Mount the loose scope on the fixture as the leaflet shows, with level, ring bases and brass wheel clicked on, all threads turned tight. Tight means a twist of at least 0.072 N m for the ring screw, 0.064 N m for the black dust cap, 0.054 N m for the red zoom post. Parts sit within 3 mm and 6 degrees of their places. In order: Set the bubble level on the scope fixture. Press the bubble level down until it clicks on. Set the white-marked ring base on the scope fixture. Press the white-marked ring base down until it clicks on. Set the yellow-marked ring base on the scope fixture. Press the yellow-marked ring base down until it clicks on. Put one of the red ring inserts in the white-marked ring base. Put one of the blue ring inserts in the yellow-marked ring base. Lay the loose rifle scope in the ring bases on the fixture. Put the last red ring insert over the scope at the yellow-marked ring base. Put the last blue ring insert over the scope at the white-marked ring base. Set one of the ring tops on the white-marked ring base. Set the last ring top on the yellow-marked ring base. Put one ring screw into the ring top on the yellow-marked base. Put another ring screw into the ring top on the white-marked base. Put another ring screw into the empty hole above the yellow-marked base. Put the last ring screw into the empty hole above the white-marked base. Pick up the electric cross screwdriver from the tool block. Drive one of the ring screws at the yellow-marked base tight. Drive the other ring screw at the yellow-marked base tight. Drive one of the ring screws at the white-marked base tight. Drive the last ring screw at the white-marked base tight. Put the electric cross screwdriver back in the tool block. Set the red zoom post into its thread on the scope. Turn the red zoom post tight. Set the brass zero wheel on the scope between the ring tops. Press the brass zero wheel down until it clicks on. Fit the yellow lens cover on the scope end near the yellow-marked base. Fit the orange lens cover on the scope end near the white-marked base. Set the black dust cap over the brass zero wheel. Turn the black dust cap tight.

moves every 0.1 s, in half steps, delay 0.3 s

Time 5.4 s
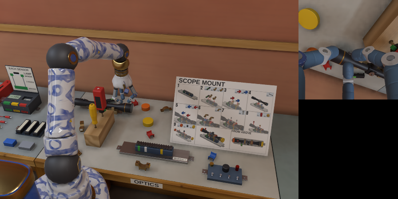C535 R464692524498600507403496524020t500475643i513507641m487507641e428603456

R445558609
R441560597i502501500m498501500
R442558584
R454546561
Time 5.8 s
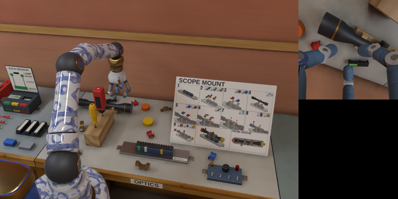C535 R456701550498600508403496524036t500472647i522513646m478513646e426620475

R470530538
R485514517
R496504507
hold
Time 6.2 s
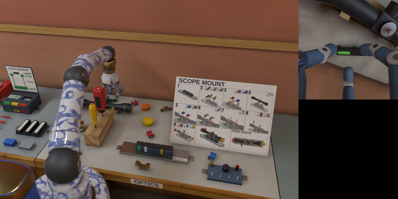C535 R443715570498600509403496524041t500471647i525515647m475515647e426640486

hold
R494506499502502501500
R488514497502504501500
R484528500500506500500
